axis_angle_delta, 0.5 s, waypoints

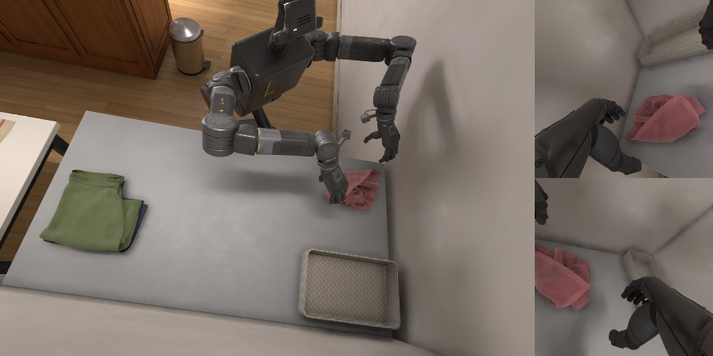R 567 -116 198, -5 1 -100, 99 14 -5, 61, tips 15 9 124, 21 84 125, 4 86 125, -12 86 122, -27 88 109. L 551 136 201, 0 0 -100, -100 2 0, 81, tips 15 1 124, 21 -95 125, 4 -95 125, -12 -95 122, -28 -96 107. Base. Camera 629 -563 1039, -23 31 -92, 58 81 12

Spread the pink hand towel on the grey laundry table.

right position: 2.1 2.8 -1.0; rotation: 0.10 0.54 -0.84 15.7; gripper: 3.6; thumb: 0.0 1.3 0.0; index: 0.0 -1.4 0.0; middle: 0.0 -1.4 0.0; ring: 0.0 -1.4 0.0; little: 0.0 -1.5 0.0
left position: 0.0 0.0 0.0; gripper: 8.1; thumb: 0.0 0.0 0.0; index: -0.1 -0.1 0.0; middle: 0.0 0.0 0.0; ring: 0.0 0.0 -0.1; little: 0.0 0.0 0.0
